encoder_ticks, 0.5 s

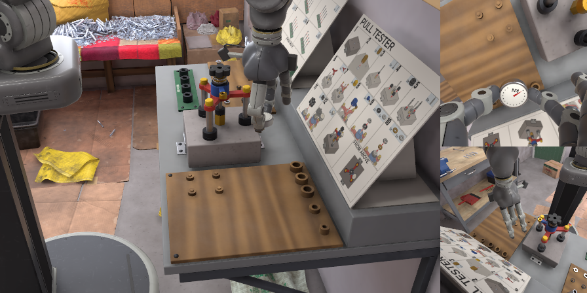R joints 40 31 15 101 -24 58 -91, 554 -250 189, 1 2 -100, 58 82 2, 39, tips 0 -32 176, 30 95 176, 0 30 178, -30 97 176. Torso joints 777. Camera 220 -1124 716, 22 81 -55, 97 -26 0
2501,2396,2222,3193,1777,2708,1008,39,0,-32,176,30,95,176,0,30,178,-30,97,176,777

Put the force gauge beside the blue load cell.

2430,2228,2217,3326,1831,2734,1234,24,0,-20,172,30,94,177,0,11,172,-30,95,176,777
